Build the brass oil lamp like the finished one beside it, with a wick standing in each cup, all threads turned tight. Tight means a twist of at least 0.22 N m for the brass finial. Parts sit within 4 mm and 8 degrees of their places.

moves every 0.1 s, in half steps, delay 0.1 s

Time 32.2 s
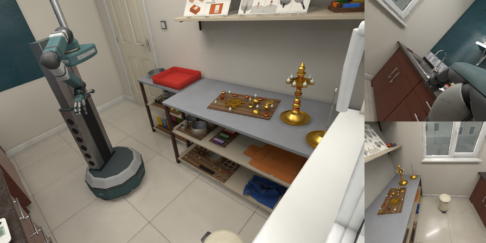C533 R298660570509588453509453412096t515488623i521606624m504606625e295564557

hold
Rm500498500
Ri498500500m500481499
Ri496500500m500456485
Ri495500500m501446462
Rm502460457
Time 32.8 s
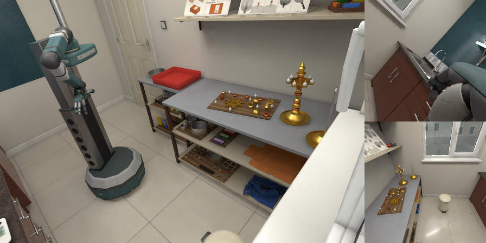C533 R298660570509588453509453412080t515488623i517606624m504560608e295564557

Ri498500500m502483470
Rm501496488
Rm500499494
Rm500500495
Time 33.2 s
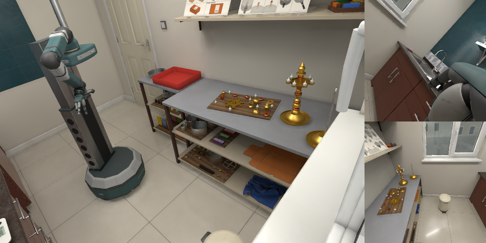C533 R298660570509588453509453412072t515488623i516605624m506544578e295564557

B502500497
B507500491
B515500481
B522499471
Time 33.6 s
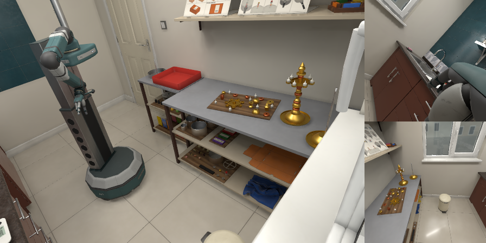C533 R298660569508588453507453412072t515488623i516605624m506544574e296564556

B529499461
B536499454
R499500498 B542498446
B547497437
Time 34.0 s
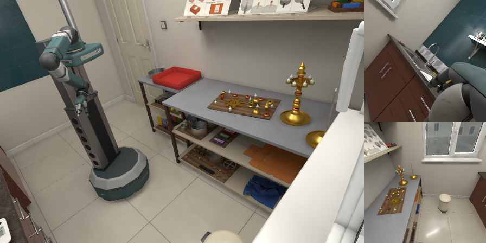C533 R302660561502588453495453412072t515488623i516605624m506544574e298564548

B552497432
B556496430
B558496424
B561495421
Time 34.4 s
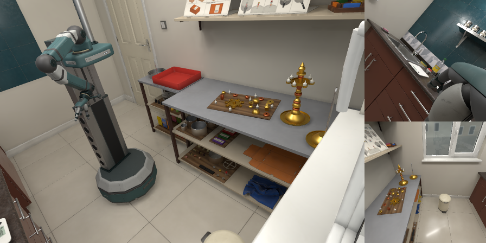C533 R306660547491588453476453415072t515488623i516605624m506544574e299564536

B562495420
B563495420
B562495421
R498500501 B561495422
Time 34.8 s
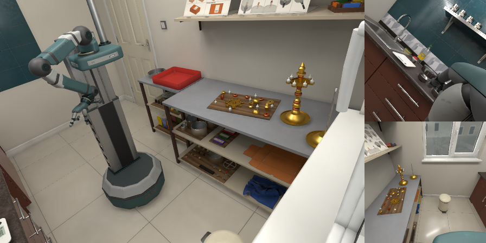C533 R306660531480588457456453424072t515488623i516605624m506544574e297564522

B558495425
B555496429
B552496435
B547497441
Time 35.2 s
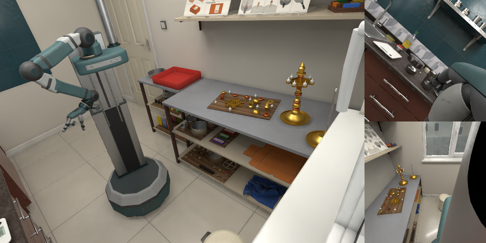C533 R303660517471588462440453435072t515488623i516605624m506544574e292564510

B542497447
B535498455
B529498464
B522499473
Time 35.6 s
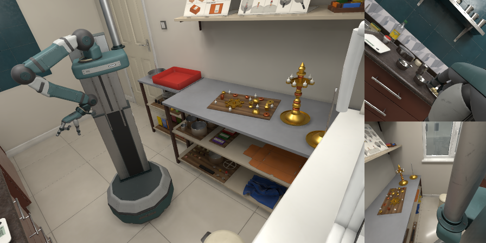C533 R300660508466588467432453444072t515488623i516606624m506544574e288564503

B515499482
R500500500 B507499490
B505499499
B510499510
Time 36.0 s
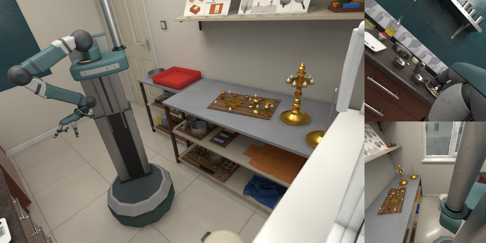C533 R299660505465588468430453446072t515488623i516606624m506544574e287564501

B521499523
R504500495 B532500539
B541501554
B549503565
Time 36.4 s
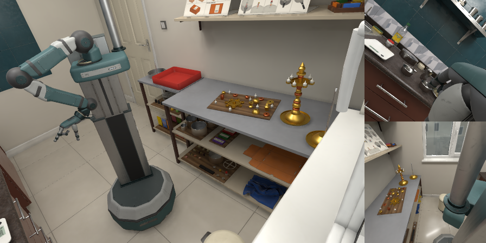C533 R309660490468588465435453441072t515488623i516606624m506544574e297564484

B556504573
B562505578
B566505581
R503500498 B568506582
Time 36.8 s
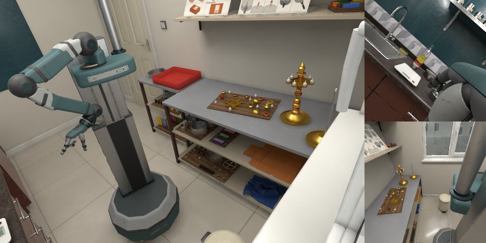C533 R336660459476588459449453428072t515488623i516606624m506544574e326564451

B568506582
R501500502 B567506579
B563506574
B558505567
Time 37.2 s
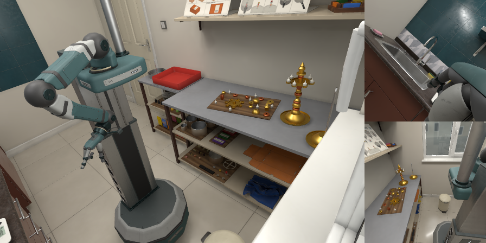C533 R373660433487588455468453418072t515488623i516606624m506544574e365564423

B551504557
B543504547
B534503538
B524502524
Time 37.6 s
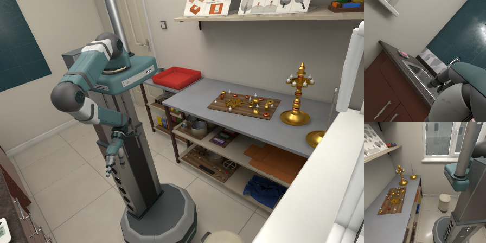C533 R401660421494588453481453414072t515488623i516606624m506544574e395564410

B514502511
R496498501
B501502502
R498500501
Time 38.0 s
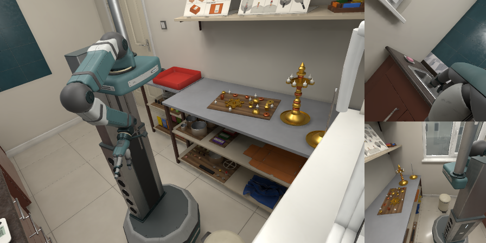C533 R405660419495588453482453414072t515488623i516606624m506544574e399564408

B502502505
B504502506
B505502506
B505502505
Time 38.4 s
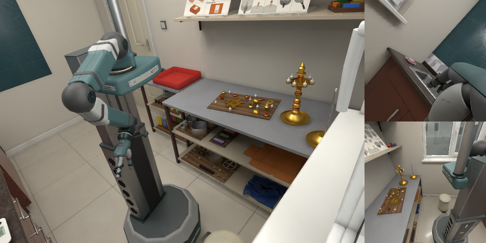C533 R408660419496588453484453413072t515488623i516606624m506544574e402564407

B506502506
B507502507
B508502507
B508502507
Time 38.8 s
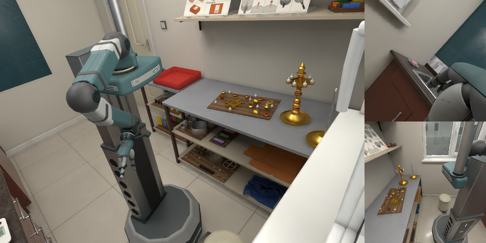C533 R412660417497588453486453413072t515488623i516606624m506544574e407564406

B509502508
B509502509
B510502509
B510502509
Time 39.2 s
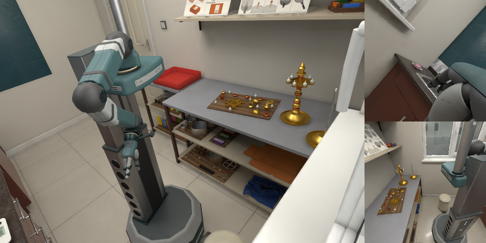C533 R418660416498588453489453413072t515488623i516606624m506544574e413564404

B511502510
B511502510
B511502510
B511502509
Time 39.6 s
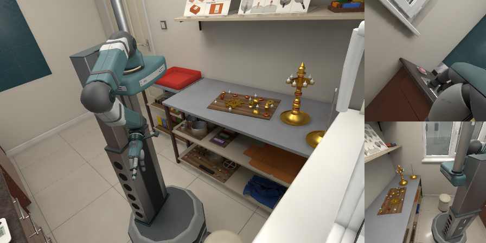C533 R425660414500588453492453412072t515488623i516606624m506544574e421564402

B511502509
B511502509
B511502509
B511502509
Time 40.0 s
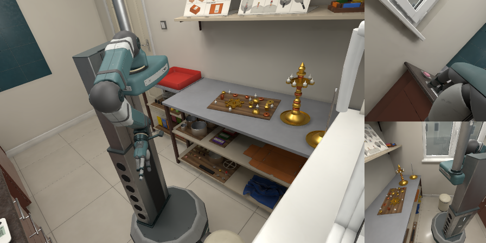C533 R432660413502588453495453412072t515488623i516606624m506544574e428564401

B510502508
B509502508
B509502508
B509502508
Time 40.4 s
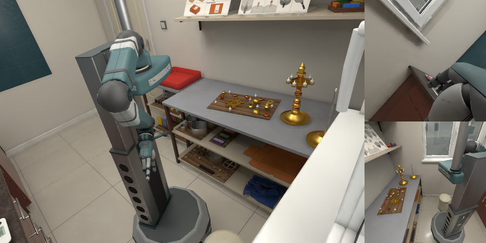C533 R439660412503588453498453412072t515488623i516606624m506544574e435564399

B508502506
B507502506
B506502506
B506502506
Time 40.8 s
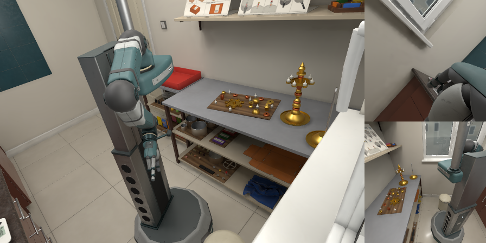C533 R443660411504588453500453412072t515488623i516606624m506544574e439564399

B505502505
B504502504
B503502504
B502502504
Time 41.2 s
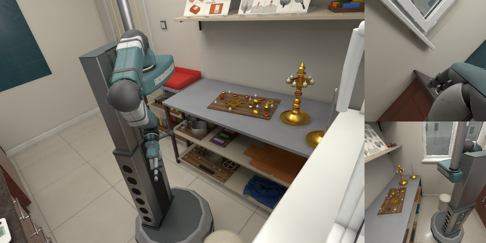C533 R445660411505588453501453412072t515488623i516606624m506544574e442564398

hold
hold
B500500500
hold
hold
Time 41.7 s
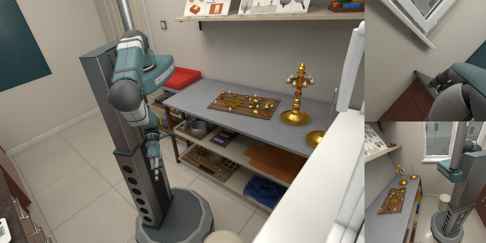C533 R445660411505588453501453412072t515488623i516606624m506544574e442564398

hold
hold
hold
hold
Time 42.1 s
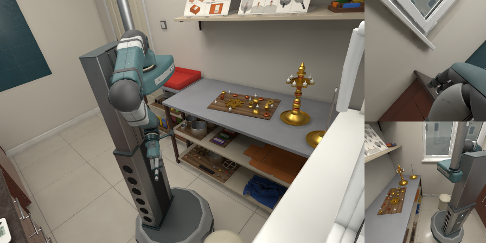C533 R445660411505588453501453412072t515488623i516606624m506544574e442564398

hold
hold
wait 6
R509494498503496500500t500509502i500491502
R520488500507490502500t500512501i500489501
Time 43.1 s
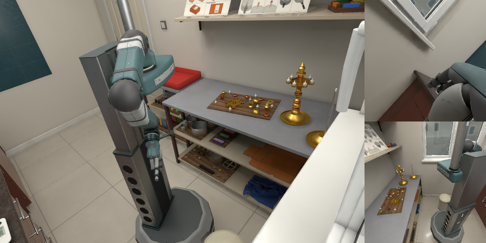C533 R446660411505588454502453412068t515490624i516603625m506544574e443563398

R536482498511484504500t500513501i500486501
R548476497515478507500t500511500i500489500
R559468496516474508500t500510500i500495500
R565466497519472509500t500504500i500496500
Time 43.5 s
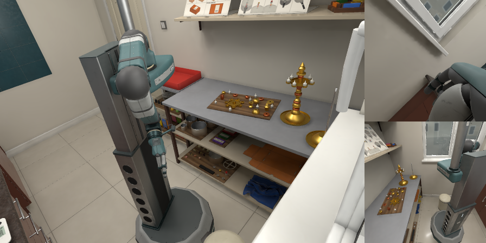C533 R456655411507593463518463409045t515506625i516588626m506544574e454550398

R552472499515476507500t500504500i500497500
R526486501t500507500i500491500m500500499
R507496502501496502500t500502500i500498500m500500501
R500500500t500510499i500490499m500500499
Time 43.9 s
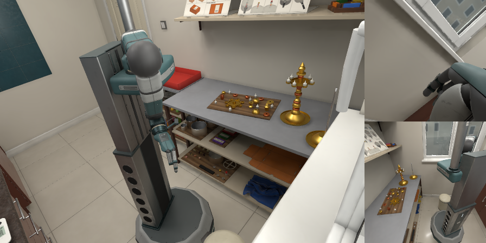C533 R462651411507595470529469409036t515511625i516581626m506544574e462539400

Rt500498500i500503500m500500501
hold
hold
hold
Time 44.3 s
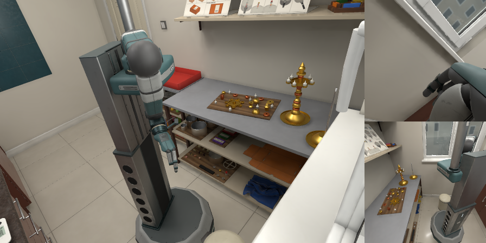C533 R462651411507595470529469409038t515510625i516584626m506544575e462539400

R510496490503498500500
R522490479506494501500m500500499
R539480462508490504500
R554472448510486507500
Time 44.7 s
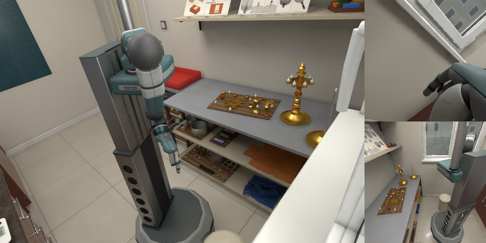C533 R467649407507596474533473410039t515510625i516584626m506544574e465530402

R567466439513484508500
R575460437514482509500
R584454446514480509500
R588448460516478511500
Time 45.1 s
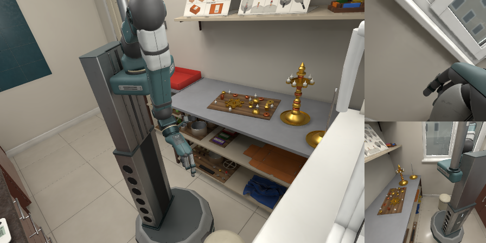C533 R483641394503599484547484413039t515509625i516584626m506544574e470506413

R585446487517476513500
R580446511518474514500
R565454527517474517500
R551462535519476519500
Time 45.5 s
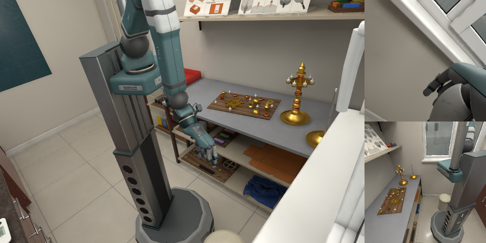C533 R499629396492600498565503424039t515509625i516584626m506544574e474490427

R544468542520476520500
R541468549520476520500
R540468558519474519500
R541466566516472518500
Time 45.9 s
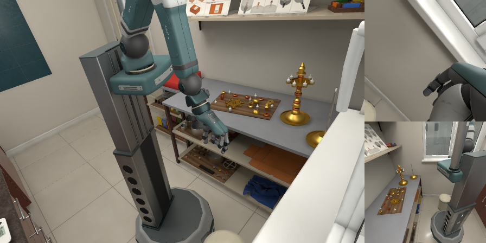C533 R506623406479598507575521437039t515509625i516584626m506544574e475482438

R541464572515472517500
R541464572513472518500
R541466572512470516500
R541466572512470516500
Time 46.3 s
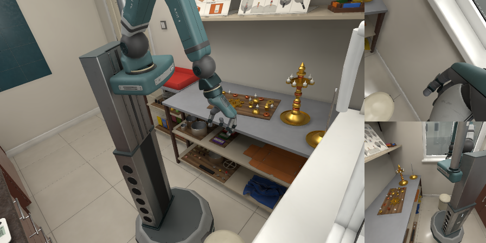C533 R514615421465593510583536457039t515509625i516584626m506544574e477476449

R541466572510470517500
R541468572511470519500
R539468570511470519500
R539468570510470517500
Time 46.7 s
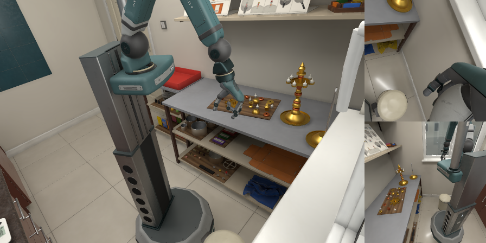C533 R521608435451587507584550480039t515509625i516584626m506544574e479474458

R535470564507472517500
R529474556506476515500
R522482541506484511500
R515488527502490506500
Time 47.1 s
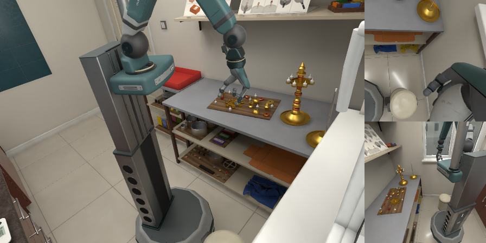C533 R527602447441581501581559497039t515509625i516584626m506544574e482474464

R507494512502494503500
R502498503
R500500500500500500500
hold
B500500501
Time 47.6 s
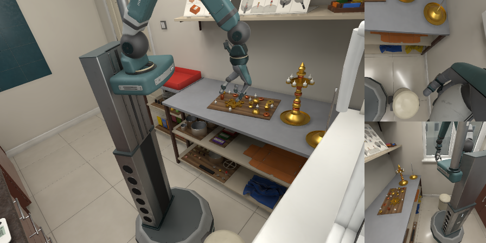C533 R528601449440580500580560500039t515509625i516584626m506544574e482474465

B500500507
B499500518
B498500531
R500500503 B497500544
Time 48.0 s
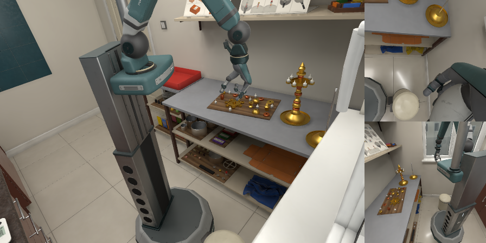C533 R529601454440580497580560503039t515509625i516584626m506544574e483474468

B497500555
B497500564
R501500502 B496500570
B495500574
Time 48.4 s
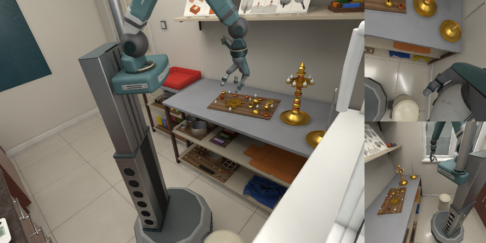C533 R532601474442580487578560518039t515509625i516584626m506544574e484474479

B495500576
B496500577
B496500575
B496500570
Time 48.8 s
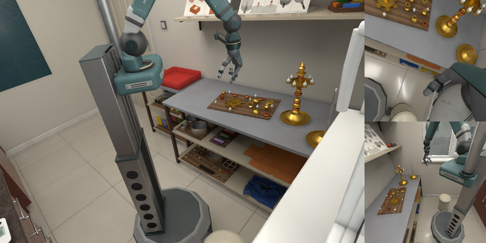C533 R530601500446580474572560535039t515509625i516584626m506544574e482474494

B496500562
B497500553
B497500543
B498500530
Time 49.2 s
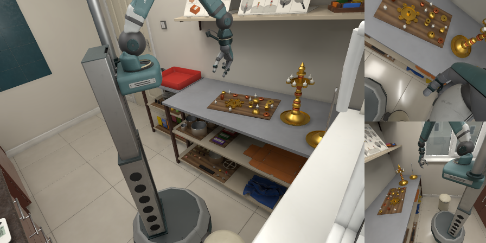C533 R525601517451580465565560546039t515509625i516584626m506544574e479474503

R500500497 B499500517
R502500496
B499500501
B499500501
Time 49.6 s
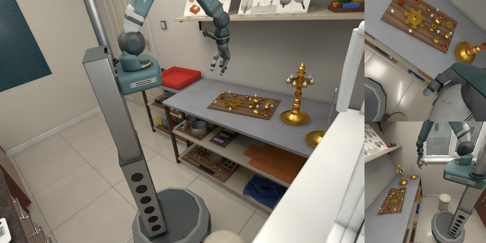C533 R524601520452580464564560548039t515509625i516584626m506544574e478474505

B500500504
B500500506
R500500500 B499500507
B499500509
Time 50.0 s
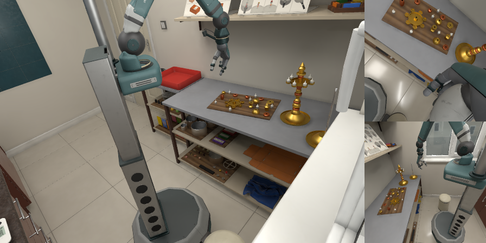C533 R523601522453580463563560549039t515509625i516584626m506544574e478474506

B500500510
B500500512
B499500512
B499500514
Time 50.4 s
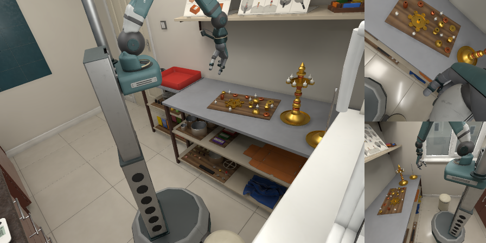C533 R522601525454580461561560551039t515509625i516584626m506544574e477474508

B499500514
B499500515
B499500516
B499500517
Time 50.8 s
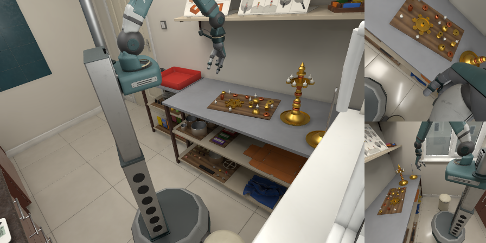C533 R520601529456580459559560554039t515509625i516584626m506544574e475474510

B499500517
B499500518
B499500518
B499500518
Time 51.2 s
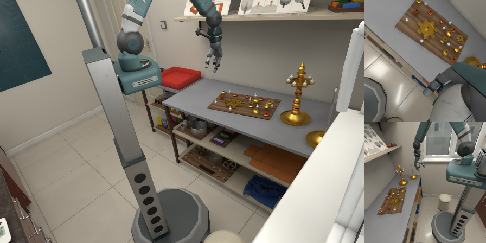C533 R517601535458580457556560557039t515509625i516584626m506544574e474474513

B499500518
B499500518
B499500517
B499500516
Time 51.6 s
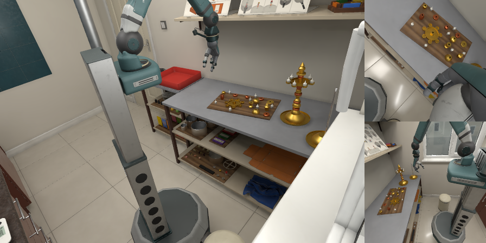C533 R514601540461580455553560560039t515509625i516584626m506544574e472474516

B499500516
B499500516
B499500515
B499500513
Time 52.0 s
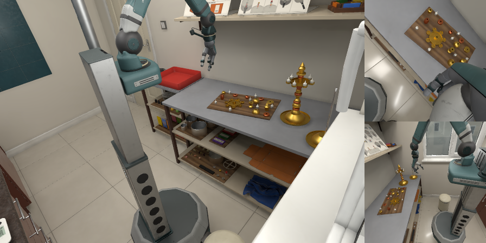C533 R511601544463580453550560562039t515509625i516584626m506544574e470474518

B499500512
B500500512
B500500511
B499500509
